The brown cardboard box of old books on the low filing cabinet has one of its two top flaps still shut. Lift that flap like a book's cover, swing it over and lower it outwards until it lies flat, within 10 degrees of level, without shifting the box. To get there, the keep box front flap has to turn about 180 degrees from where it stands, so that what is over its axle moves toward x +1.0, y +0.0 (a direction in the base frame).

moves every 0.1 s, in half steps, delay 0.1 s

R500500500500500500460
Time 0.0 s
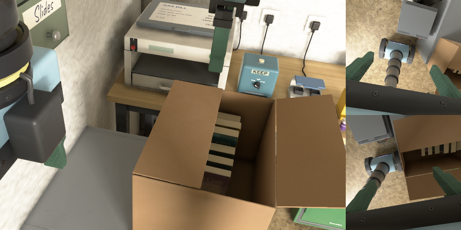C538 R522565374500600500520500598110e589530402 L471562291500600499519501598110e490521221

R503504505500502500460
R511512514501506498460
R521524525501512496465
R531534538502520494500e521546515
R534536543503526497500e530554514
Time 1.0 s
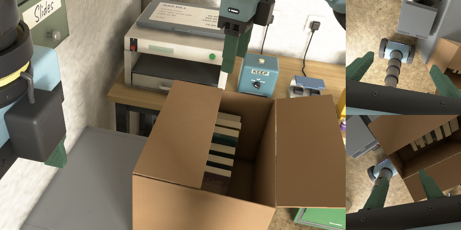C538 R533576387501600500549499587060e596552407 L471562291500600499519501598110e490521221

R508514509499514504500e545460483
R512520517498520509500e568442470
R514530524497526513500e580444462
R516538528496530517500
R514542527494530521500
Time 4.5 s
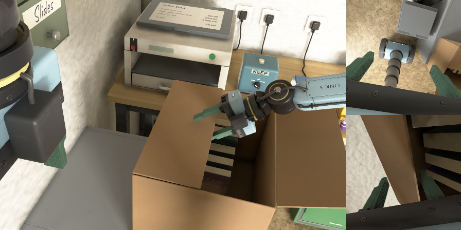C538 R527643419417555504554583487060e634579388 L471562291500600499519501598110e490521221

R487466503
R492456501
R492450501
R489444504
R482436506
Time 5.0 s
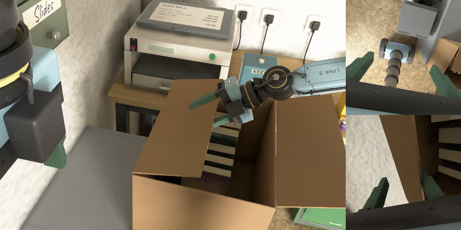C538 R524632420417556504555583487060e632571392 L471562291500600499519501598110e490521221

R474430507
R460432508
R447436514501500498500
R438446516500500497500e453476529
R429456517
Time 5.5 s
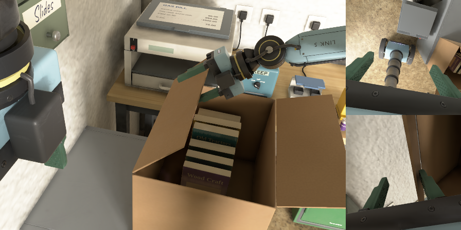C538 R513614423417556504555582487060e626559396 L471562291500600499519501598110e490521221

R425466519497498497500
R422478519498498496500
R420492520498498496500
R418504518498498496500
R421518518498498496500
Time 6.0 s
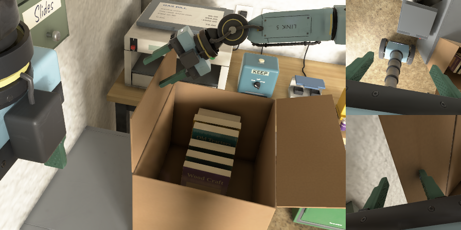C538 R494608427419559501558580486060e608560405 L471562291500600499519501598110e490521221

R426532518499498494500
R431544516498498496500
R437554514498500496500
R450564511498500496500
R461566510498498496500
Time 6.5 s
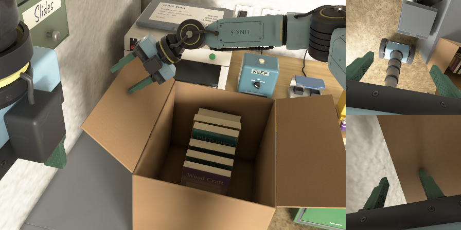C538 R473620432422563498562577485060e586567409 L471562291500600499519501598110e490521221

R474562507
R483554505
R492542504
R496530502
R497516500
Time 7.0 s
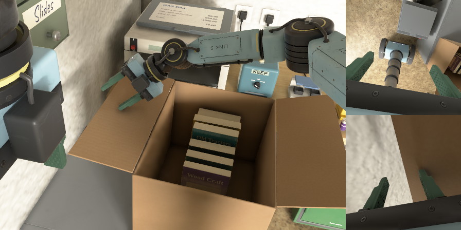C538 R468635433423564497564576485060e575574409 L471562291500600499519501598110e490521221

hold
R500500500
hold
R502498501
R503490500
R506478499
R513462497
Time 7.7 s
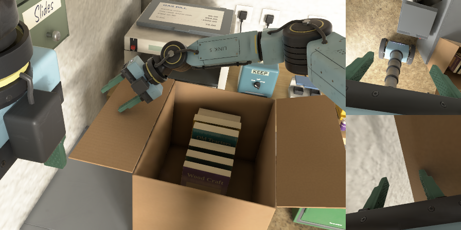C538 R468635433423564497564576485060e574574408 L471562291500600499519501598110e490521221

R518446497
R525436495
R532430492
R540428492
R543432491
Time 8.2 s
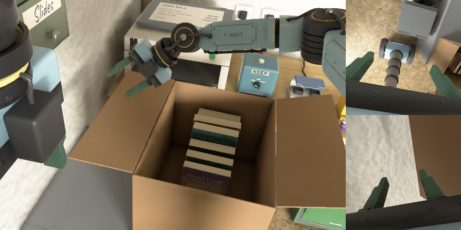C538 R472622432423564497564576485060e584568409 L471562291500600499519501598110e490521221

R540442489498500499500
R535452492
R525464495
R517476495
R510490498
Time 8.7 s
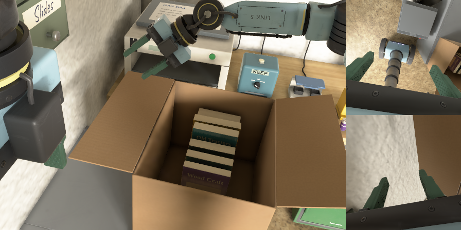C538 R483605430423564497564576485060e596563408 L471562291500600499519501598110e490521221

hold
hold
hold
hold
hold
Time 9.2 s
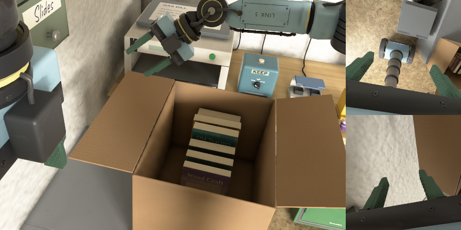C538 R484604430423564497564575485060e597562408 L471562291500600499519501598110e490521221

hold
hold
hold
hold
hold
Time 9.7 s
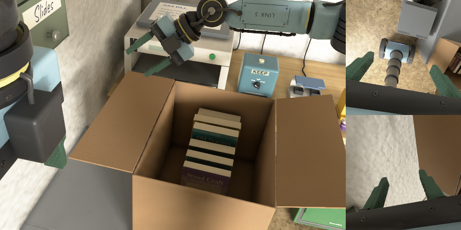C538 R484604430423564497564575485060e597562408 L471562291500600499519501598110e490521221

done
